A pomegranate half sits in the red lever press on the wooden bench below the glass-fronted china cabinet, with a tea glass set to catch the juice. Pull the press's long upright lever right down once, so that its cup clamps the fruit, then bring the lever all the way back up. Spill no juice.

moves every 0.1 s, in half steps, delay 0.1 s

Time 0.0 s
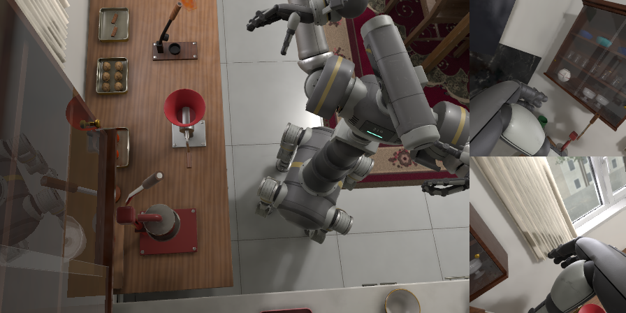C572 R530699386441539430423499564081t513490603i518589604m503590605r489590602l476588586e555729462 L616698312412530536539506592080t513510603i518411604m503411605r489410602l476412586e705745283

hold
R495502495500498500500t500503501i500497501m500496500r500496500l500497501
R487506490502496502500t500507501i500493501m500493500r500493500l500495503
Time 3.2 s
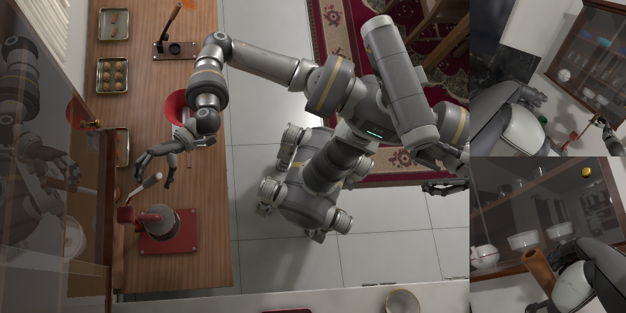C572 R465739310477530408411455508055t512506604i518573606m503573605r490574602l477575592e502767422 L616698312412531536539506592080t513510603i518411604m503411605r489410602l476412586e705745283

R501500496t500505500i500497500m500495500r500495500l500496500
Rl500496500
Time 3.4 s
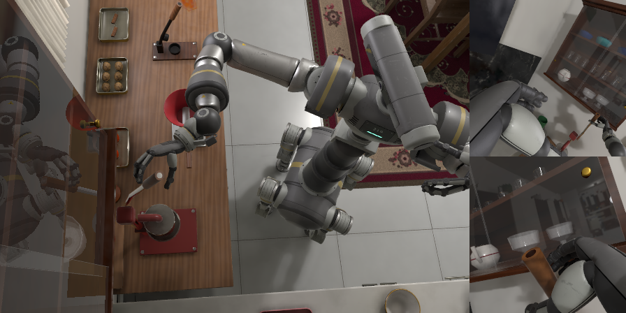C572 R465739310477530408411455508054t512506604i518573606m503572605r490573602l477574592e502767422 L616698312412530536539506592080t513510603i518411604m503411605r489410602l476412586e705745283

R498500498t500505500m500495500r500495500l500496500
Rt500505500i500497500m500495500r500495500l500496500
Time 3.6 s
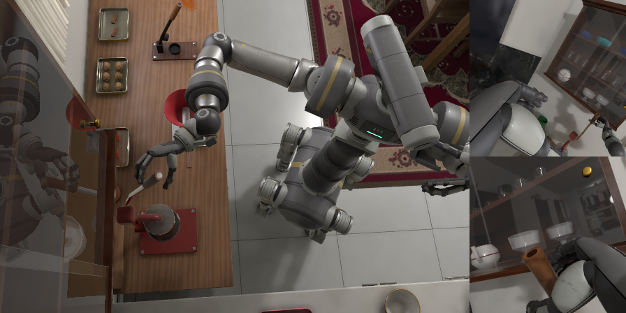C572 R465739310477530408411455508047t512510604i518571606m503568605r490569602l477570592e501767421 L616698312412530536539506592080t513510603i518411604m503411605r489410602l476412586e705745283

R500502498i500497500m500495500r500495500l500496500
Rt500504500i500496500m500495500r500495500l500496500
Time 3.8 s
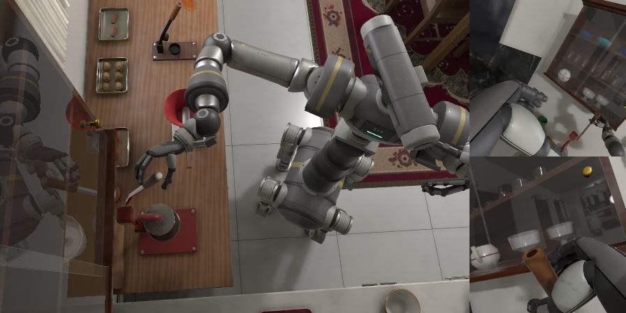C572 R465739309477530408411455508041t512513604i518569606m503565605r490566602l477568592e501767421 L616698312412531536539506592080t513510603i518411604m503411605r489410602l476412586e705745283

R500500498t500504500i500495500m500495500r500495500l500496500
Rt500504500i500495500m500495500r500495500l500496500
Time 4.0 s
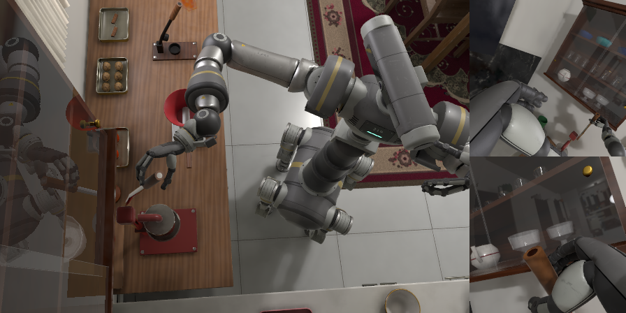C572 R465739309477530408411455508038t513514604i518567606m503563605r490564602l477566592e501767421 L616698312412531536539506592080t513510603i518411604m503411605r489410602l476412586e705745283

R500500500t500504500i500494500m500495500r500495500l500496500
R508504501499500504500t500504500i500494500m500495500r500495500l500496500
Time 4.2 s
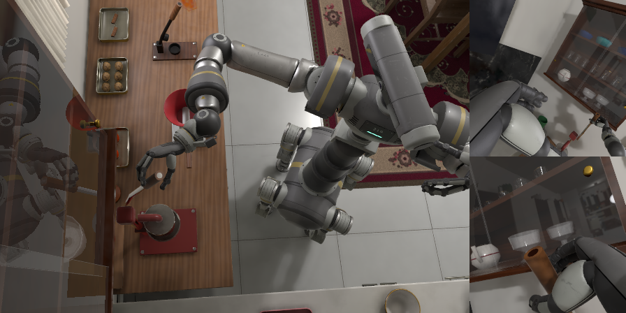C572 R465739309477530408411455508033t513517604i518564606m504560605r490561602l477563592e501767421 L616698312412530536539506592080t513510603i518411604m503411605r489410602l476412586e705745283

R520510501499500508500t500504500i500493500m500495500r500499500l500496500
R540522501500500518500t500504500i500493500m500495500l500496500
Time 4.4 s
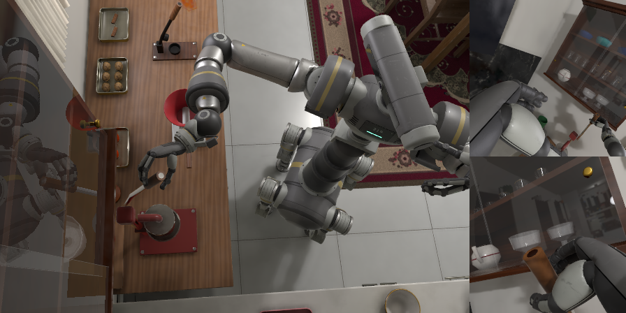C572 R466740309476530408412453508027t513519604i518560606m504557605r490559602l477561592e501767421 L616698312412531536539506592080t513510603i518411604m503411605r489410602l476412586e705745283

R554532503498500526500t500504500i500493500m500495500l500495500
R566544505498500532500t500504500i500493500m500499500l500495500
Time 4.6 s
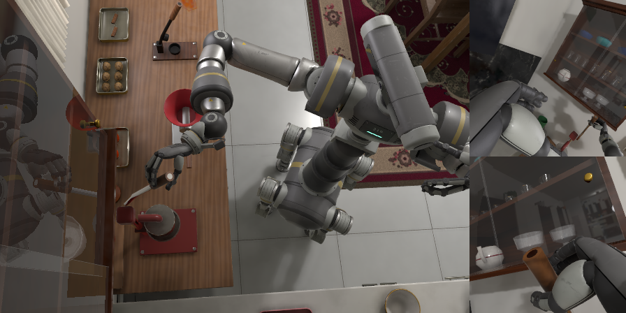C572 R472743310473526407417444508021t513522605i518555606m504555606r490559602l477558592e503766425 L616698312412531536539506592080t513510603i518411604m503411605r489410602l476412586e705745283

R572554504499500536500t500504500i500493499l500495500
R572562504499500538500t500504500i500493499m500501499l500494500
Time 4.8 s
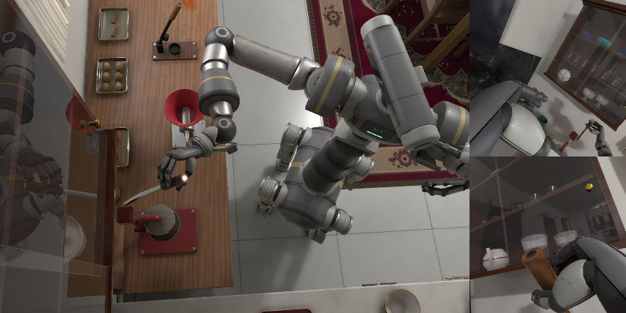C572 R478747310470523407423436509018t513523605i518552606m504555606r490559602l477555592e503766426 L616698312412531536539506592080t513510603i518411604m503411605r489410602l476412586e705745283

R568566503497500538500t500505500i500498499l500494500
R562570502497500540500t500505500i500499500l500494500
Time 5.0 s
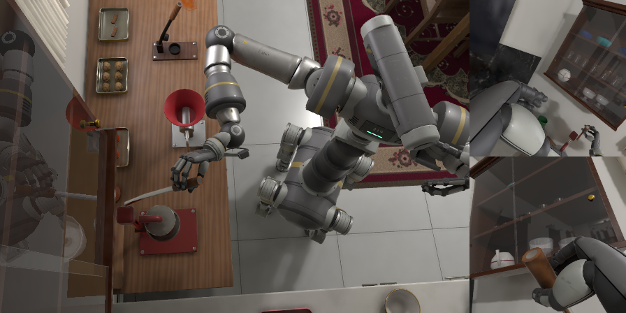C572 R485754311467518407433426509015t513525605i518549606m504555606r490559602l477552592e503766427 L616698312412531536539506592080t513510603i518411604m503411605r489410602l476412586e705745283

R558574504497500540500t500505499i500496499m500497500r500499500
R552578503497498538500t501511496i499490497m500494499r500498499
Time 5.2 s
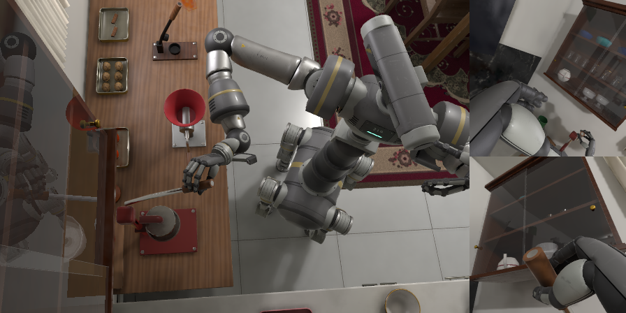C572 R493764311464510407448415511014t513527605i518551606m504556605r490559602l476548592e503768425 L616698312412531536539506592080t513510603i518411604m503411605r489410602l476412586e705745283

R546580502499498538500t502519492i499485494m500492497r500497499
R540584501499500540500t502520491r500497499
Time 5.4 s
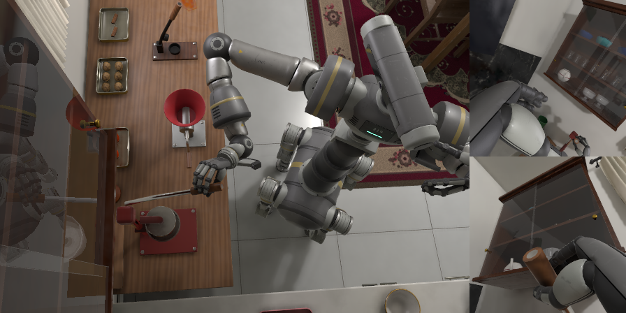C572 R498772311464505407460409511011t513528604i517549605m503554605r490558602l476547592e502772422 L616698312412531536539506592080t513510603i518411604m503411605r489410602l476412586e705745283

R536586503497500540500t502520492i499486495m500492497l501498499
R528586504497500536500
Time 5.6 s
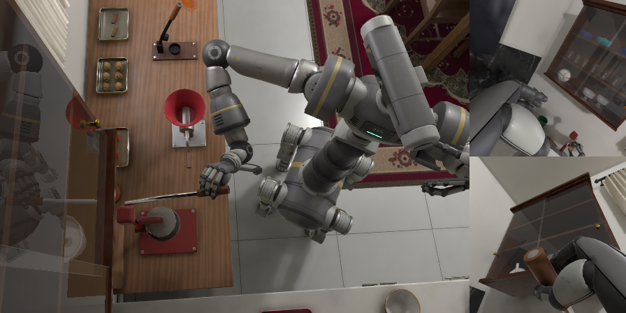C572 R502781312463498407474404512009t513529604i517548605m503553605r490557602l476547592e501777419 L616698312412531536539506592080t513510603i518411604m503411605r489410602l476412586e705745283

R522580503497498534500
R516572502498498530500
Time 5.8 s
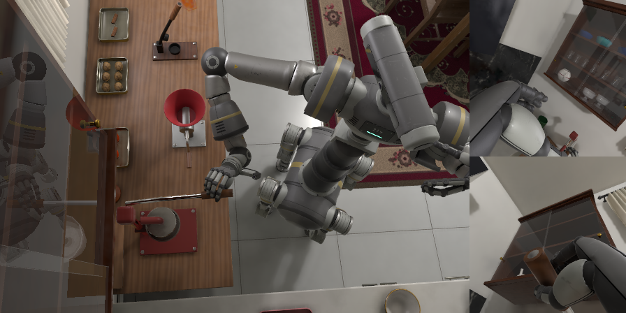C572 R504788312463494407484402513009t513528604i516548605m503553605r490557602l476547592e501779417 L616698312412531536539506592080t513510603i518411604m503411605r489410602l476412586e705745283

R510562503498498526500
R506550503499500520500
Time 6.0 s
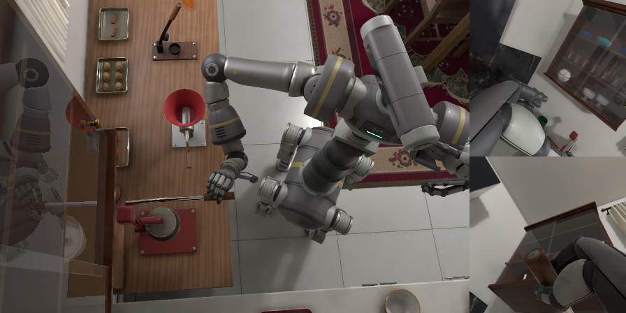C572 R505795312465489407495401514009t513528604i516548605m503553605r489557602l476547592e500784414 L616698312412531536539506592080t513510603i518411604m503411605r489410602l476412586e705745283

R504538503500500514500
R504528503501500510500
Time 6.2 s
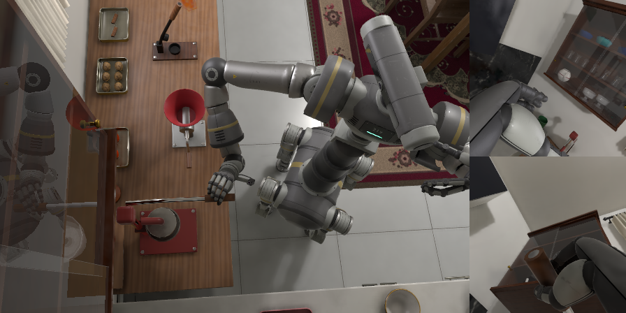C572 R505800312466485407503401515009t513530603i516550606m503554606r489558602l475548592e501788412 L616698312412530536539506592080t513510603i518411604m503411605r489410602l476412586e705745283

R502526502
R502522502504498501500
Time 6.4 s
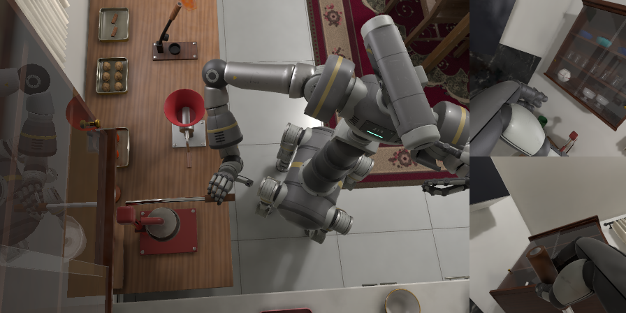C572 R505801312466483407506401516010t513532603i516553607m503556606r489559602l475549592e501789412 L616698312412530536539506592080t513510603i518411604m503411605r489410602l476412586e705745283

hold
hold
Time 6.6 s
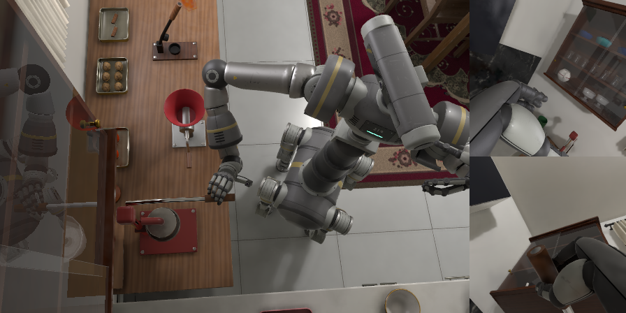C572 R505801312467483407507401515010t513533603i516554607m503557607r489560602l475549592e501788412 L616698312412530536539506592080t513510603i518411604m503411605r489410602l476412586e705745283

hold
R502510502503500494500
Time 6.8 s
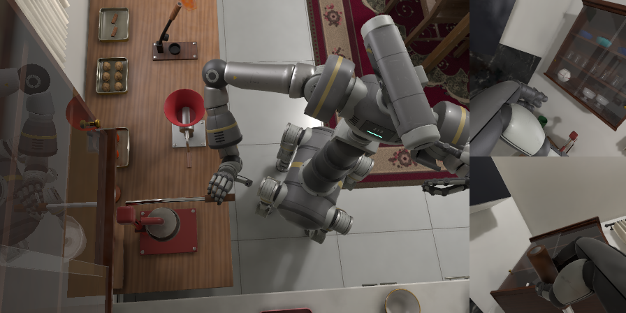C572 R505801312467483407507401515010t513533603i516554607m503557607r489560602l475549592e501788412 L616698312412530536539506592080t513510603i518411604m503411605r489410602l476412586e705745283

R502498502504500488500
R500474502503498480500
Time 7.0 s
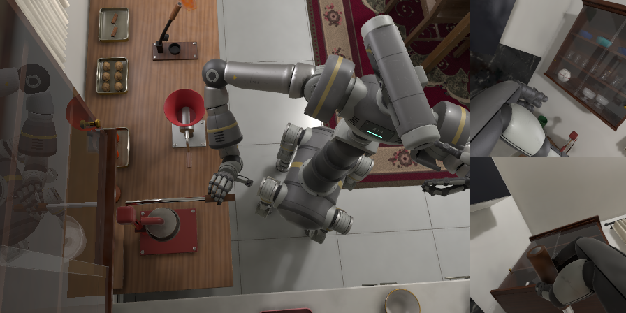C572 R506800312466485407505401515010t513533603i516553607m503556606r489560602l475549592e501788412 L616698312412530536539506592080t513510603i518411604m503411605r489410602l476412586e705745283

R498448502502498474500t502517492i501483494m501491496r500497499l502498500
R492424501500500468500i501488496m501494498r500499500
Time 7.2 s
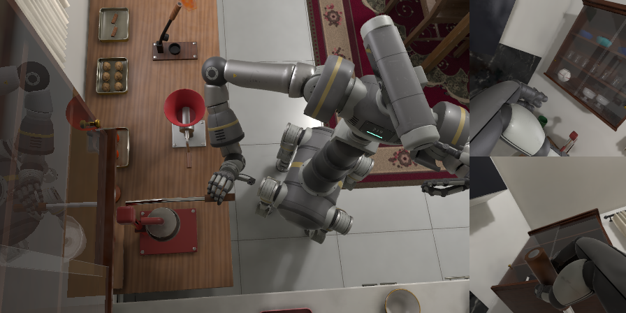C572 R505795312465489407494401513009t513529604i516549606m503554606r489558602l475547592e501785414 L616698312412531536539506592080t513510603i518411604m503411605r489410602l476412586e705745283

R486412500503500464500
R480410501503498462500
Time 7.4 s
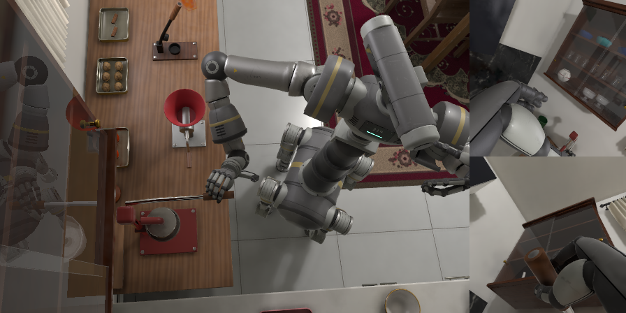C572 R504789312464493407485402513009t513529604i517549606m504554606r489558602l476548592e501783415 L616698312412531536539506592080t513510603i518411604m503411605r489410602l476412586e705745283

R474410500501498462500
R468412500501500462500
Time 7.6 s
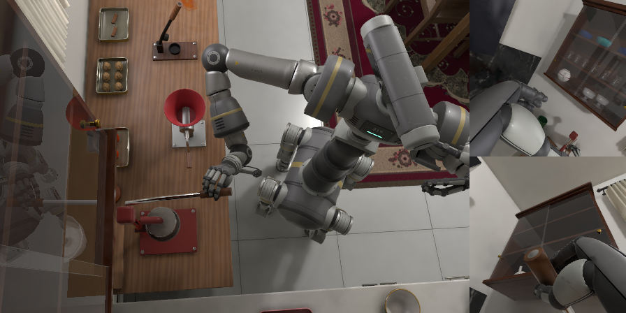C572 R501778311464501407468406512009t514530604i518549606m504554606r489558602l476548592e501775420 L616698312412530536539506592080t513510603i518411604m503411605r489410602l476412586e705745283

R462414499503500462500
R456418498503498462500
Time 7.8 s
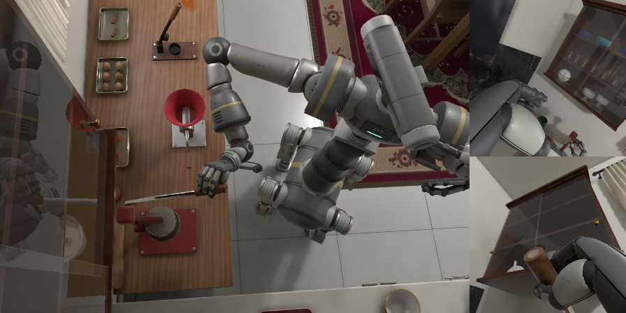C572 R497769311464507407456411511009t514530604i518549606m504554606r489558602l476548592e502770423 L616698312412530536539506592080t513510603i518411604m503411605r489410602l476412586e705745283

R450422499501498464500
R446426499501500464500
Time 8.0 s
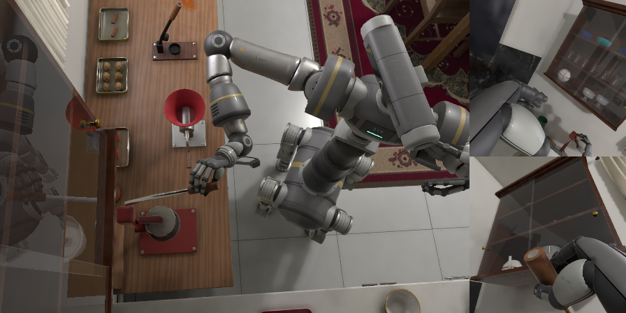C572 R493763311465511407447416510009t514530604i518549606m504554606r489558602l476548592e502768424 L616698312412530536539506592080t513510603i518411604m503411605r489410602l476412586e705745283

R440430498501500462500
R436436497501500462500t502521491i499490496m500495498l501498499
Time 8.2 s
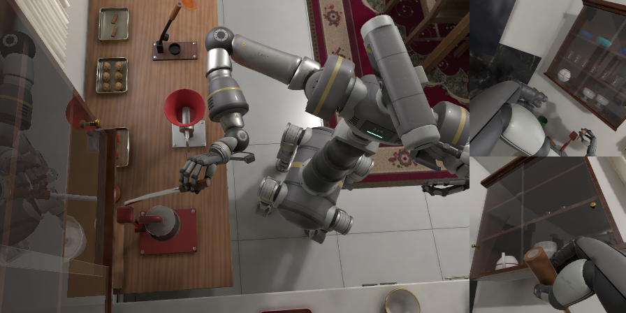C572 R487756310466517407436424509009t514530604i518549606m504554606r489558602l476548592e503766426 L616698312412530536539506592080t513510603i518411604m503411605r489410602l476412586e705745283

R432440497501500462500
R432448497501500464500
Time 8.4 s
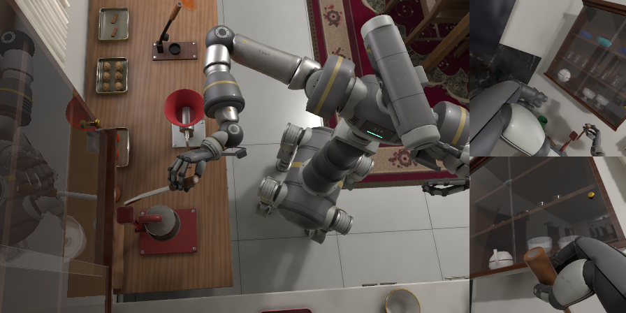C572 R480749310469522408426433509009t514530604i517549605m504554606r489558602l476548592e503765426 L616698312412530536539506592080t513510603i518411604m503411605r489410602l476412586e705745283

R436456497500498468500
R446468499502498474500
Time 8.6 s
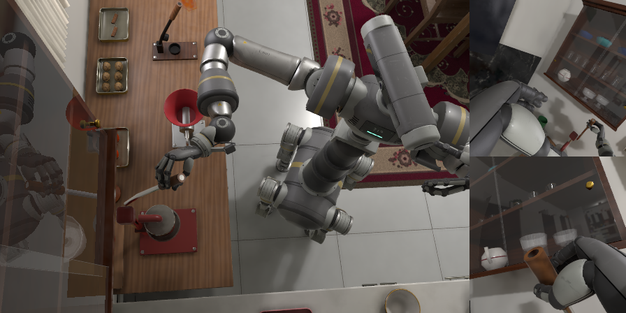C572 R473744309472526408418443509009t514530604i517549605m504554606r489558602l476548592e503766425 L616698312412530536539506592080t513510603i518411604m503411605r489410602l476412586e705745283

R458476500501500480500
R470484500500500486500
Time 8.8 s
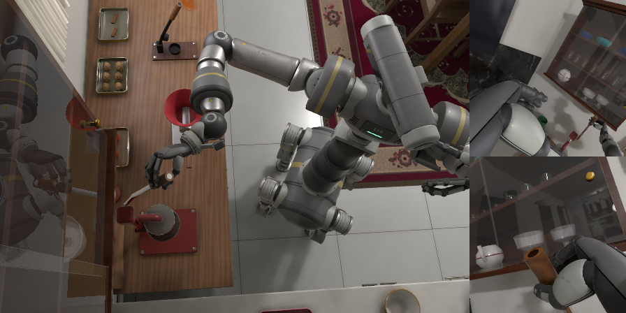C572 R467740309476530408413452507009t514530604i517549605m504554606r489558602l476548592e501767422 L616698312412530536539506592080t513510603i518411604m503411605r489410602l476412586e705745283

R480490501499500492500
R492496503499500496500
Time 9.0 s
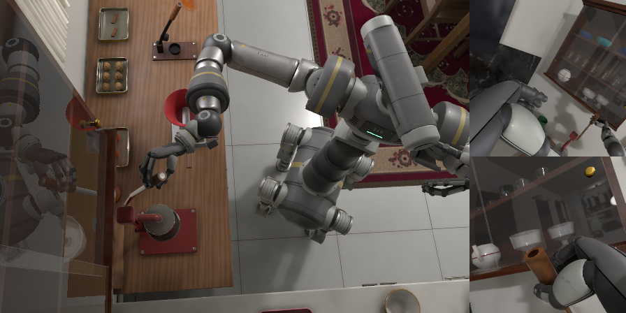C572 R465740309476531408411454507009t514530604i517549605m504554606r489558602l476548592e501767421 L616698312412530536539506592080t513510603i518411604m503411605r489410602l476412586e705745283

hold
hold
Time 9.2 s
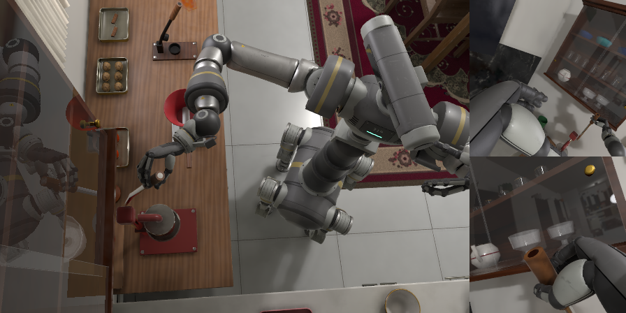C572 R465739309477531408411455507009t514530604i517549605m504554606r489558602l476548592e501767420 L616698312412530536539506592080t513510603i518411604m503411605r489410602l476412586e705745283

Rt501514495i500494498m500497499l501499500
R501500504t500503499i500498500m500499500r500499500l501500500
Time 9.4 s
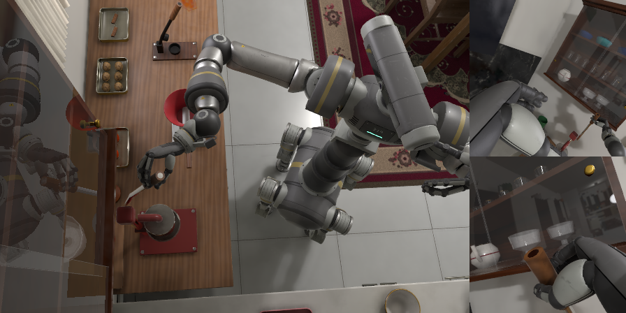C572 R465739309477531408411455507009t514530604i517549605m504554606r489558602l476548592e501767420 L616698312412530536539506592080t513510603i518411604m503411605r489410602l476412586e705745283

Rt500499500i500501500m500501500r500501500l500501500
R499498506
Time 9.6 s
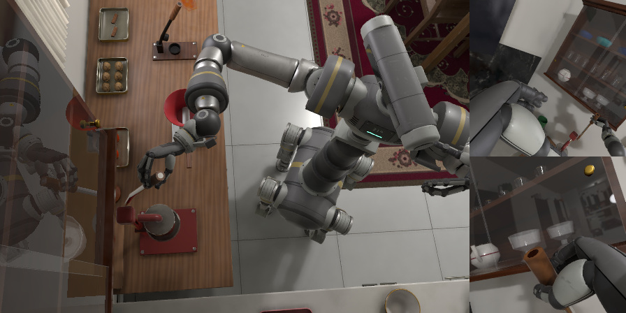C572 R465739309477531408411455508011t514529604i517550606m504555606r489558602l476548592e501767421 L616698312412530536539506592080t513510603i518411604m503411605r489410602l476412586e705745283

R499498504t500500499m500501500r500502500l500502500
Ri500500499m500501500r500502500l500502500
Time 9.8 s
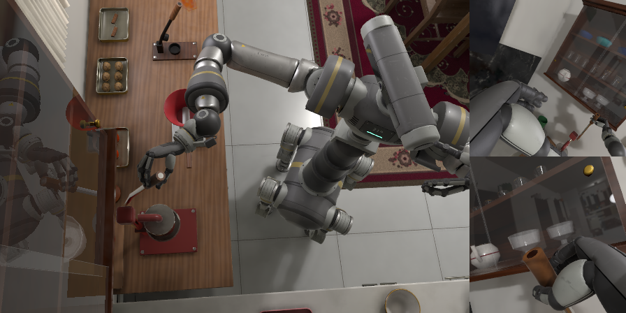C572 R465739309477531408411455508014t514527604i517551606m504556606r489559602l476549592e501767421 L616698312412530536539506592080t513510603i518411604m503411605r489410602l476412586e705745283

R501498504t500497500i500503500m500504500r500504500l500504500
Rt499492500i500510499m500507499r500507500l500508500
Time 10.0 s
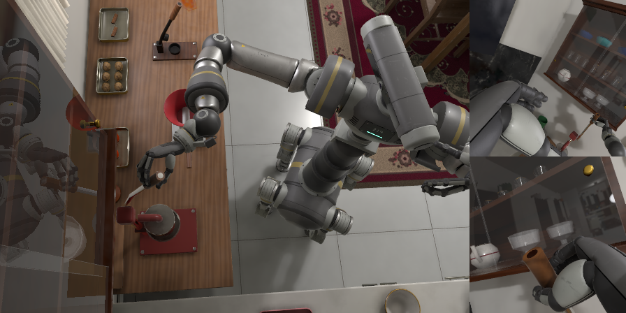C572 R465739309477531408411455508015t514527603i517551605m504556606r489560602l476550592e501767421 L616698312412530536539506592080t513510603i518411604m503411605r489410602l476412586e705745283

Rt499486501i500515499m500509499r500510500l500513500
R502500502t499486500i500517498m500510499r500511500l500513500
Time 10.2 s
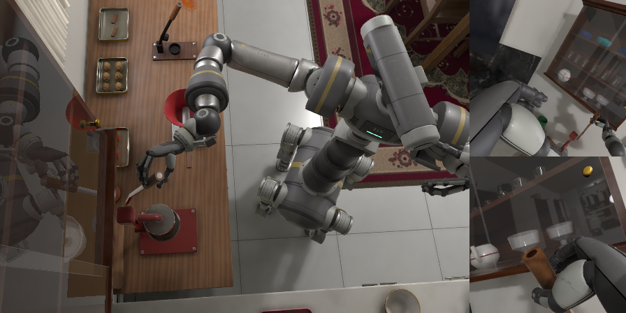C572 R465739310477531408411455508028t513520604i517560605m504562605r489566602l476557592e501767421 L616698312412531536539506592080t513510603i518411604m503411605r489410602l476412586e705745283

R503498508t499487501i500512500m500510500r500511500l500515500
R506494517t500489500i500509501m500511500r500511500l501512500
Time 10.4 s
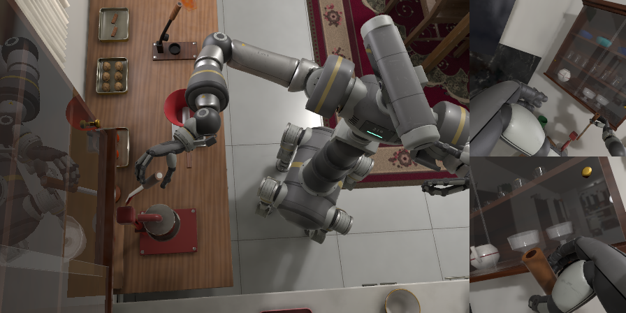C572 R465739310477531408411455508044t513512604i517570604m504568605r489573602l476566592e502766422 L616698312412531536539506592080t513510603i518411604m503411605r489410602l476412586e705745283

R512488534t500489500i500508501m500511500r500511500l502510499
R519484551t500489500i500509501m500511500r500511500l502508498e520482547
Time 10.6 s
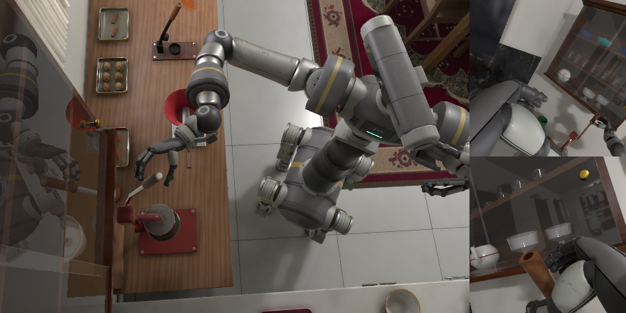C572 R466738314477531408411455508056t513506604i517574605m504575605r489580602l476574592e503764426 L616698312412531536539506592080t513510603i518411604m503411605r489410602l476412586e705745283

R529478567t500488500i500508500m500511500r500509500l501509496e534478565
R536474576i500508500l500509496e543474572
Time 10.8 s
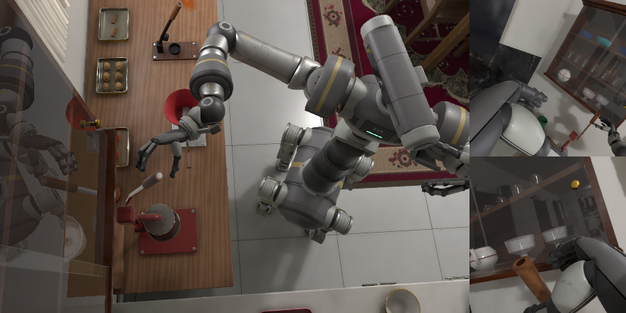C572 R468736318477531408411455508067t513500605i517579606m504580605r489585602l477577591e504764429 L616698312412530536539506592080t513510603i518411604m503411605r489410602l476412586e705745283

R541478572r500503500
R538480564m500501500l500502499
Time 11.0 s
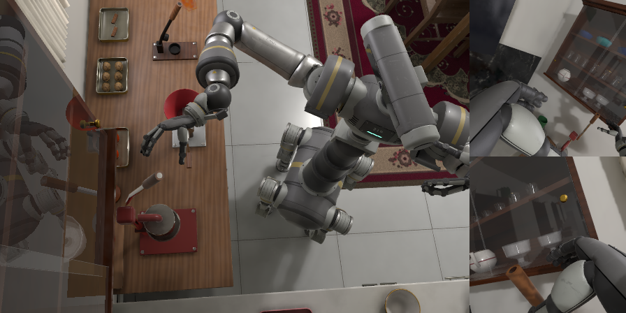C572 R472733327476531408411455508078t513494604i518584606m504585605r489589602l477583588e509761437 L616698312412531536539506592080t513510603i518411604m503411605r489410602l476412586e705745283

R528486544
R517490526r500499500l499500500
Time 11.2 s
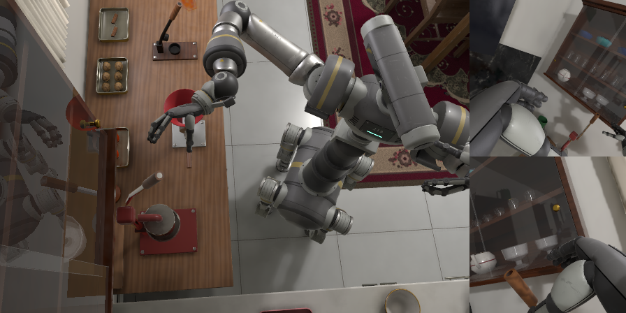C572 R476731333476531408411455508079t513493604i518585605m504586605r489590602l477584588e514759444 L616698312412530536539506592080t513510603i518411604m503411605r489410602l476412586e705745283

R507496511r500498500l499500500
Rr500497500l500500501
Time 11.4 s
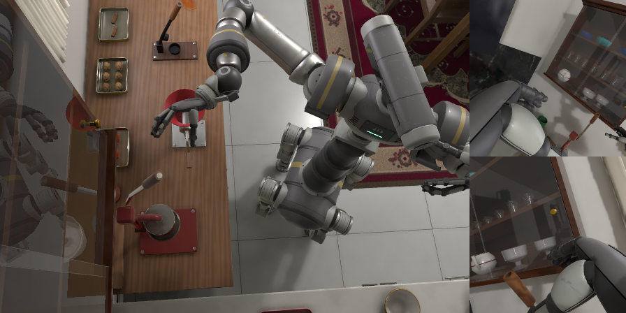C572 R477731336476531408411455508079t513493604i518585605m504586605r489589602l476584588e517758447 L616698312412530536539506592080t513510603i518411604m503411605r489410602l476412586e705745283

Rr500497500
Rl500501500
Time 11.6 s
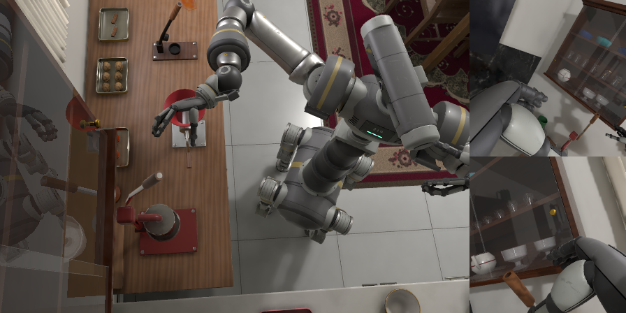C572 R477731336477531408411455508079t513493604i518585605m504586605r489587602l477584588e517758447 L616698312412530536539506592080t513510603i518411604m503411605r489410602l476412586e705745283

hold
hold
